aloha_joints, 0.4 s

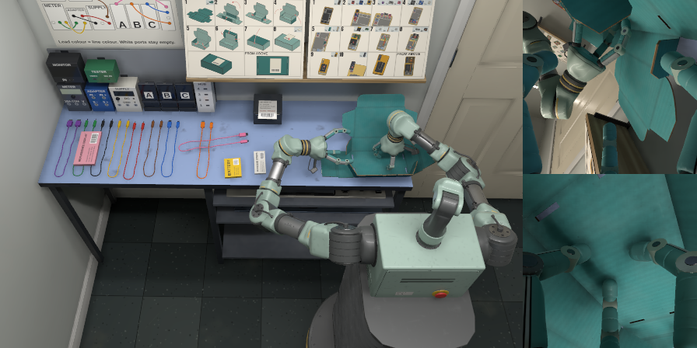R joints 67 8 -59 75 108 -135 -15, 565 -30 815, 5 0 -100, -52 86 -2, 45, tips 0 -30 144, 28 14 143, -26 15 145. L joints 42 42 -34 85 -80 76 66, 552 149 904, 17 -96 -24, 38 29 -88, 113, tips 0 64 147, 56 -32 147, -56 -33 147. Torso joints 283. Base. Camera -622 443 2421, 57 1 -82, 1 -100 -1
[0.734, 0.735, -0.585, 1.481, -1.404, 1.332, 1.150, 0.80, 0.000, 0.064, 0.147, 0.056, -0.032, 0.147, -0.056, -0.033, 0.147, 1.169, 0.138, -1.033, 1.315, 1.884, -2.362, -0.262, 0.32, 0.000, -0.030, 0.144, 0.028, 0.014, 0.143, -0.026, 0.015, 0.145, 0.283, 0.000, 0.000, 0.000]

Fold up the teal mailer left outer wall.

[1.029, 0.838, -0.877, 1.424, -1.664, 1.593, 1.469, 0.80, 0.000, 0.065, 0.147, 0.056, -0.032, 0.146, -0.056, -0.033, 0.147, 1.137, 0.137, -1.024, 1.310, 1.832, -2.342, -0.290, 0.39, 0.000, -0.036, 0.146, 0.030, 0.018, 0.146, -0.030, 0.018, 0.146, 0.283, 0.000, 0.000, 0.000]
